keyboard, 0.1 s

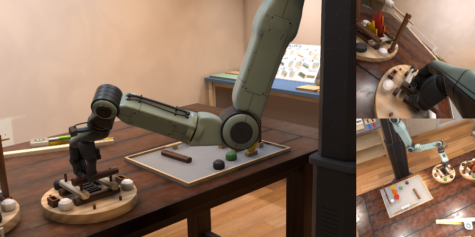R -279 483 1302, 1 100 4, -62 -2 78, 19, tips 19 37 148, 31 76 150, 8 76 150, -13 47 74. Base. Camera 1504, -1 25 97, 100 5 0

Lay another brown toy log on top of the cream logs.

> f6 x15
